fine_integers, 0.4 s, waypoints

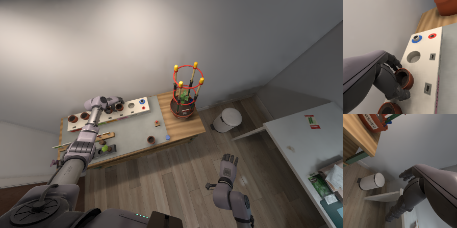R 281 -314 171, 24 -51 -83, 97 11 21, 96, tips 15 -12 123, 26 105 124, 5 106 125, -16 106 122, -40 102 103. L 528 521 99, 1 -1 -100, -97 26 -1, 66, tips 14 -6 124, 24 -87 125, 5 -87 125, -14 -87 122, -38 -93 108. Base. Camera 217 14 923, 39 9 -92, 23 -97 0
28070,-31372,17077,17712,18635,-2869,9600,1502,-1206,12306,2592,10543,12444,500,10633,12532,-1610,10618,12174,-3972,10202,10319,52757,52135,9922,-19106,24917,-231,6631,1437,-589,12421,2416,-8712,12521,500,-8730,12531,-1440,-8736,12160,-3768,-9268,10757,0,0,0

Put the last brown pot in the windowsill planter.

28081,-31381,17025,17713,18636,-2868,9600,1499,-1201,12307,2591,10539,12445,500,10631,12533,-1610,10615,12175,-3972,10200,10320,52757,52135,10522,-19104,24916,-234,6681,1444,-597,12424,2452,-8730,12521,500,-8751,12533,-1427,-8686,12157,-3712,-8991,10876,-1,15,1
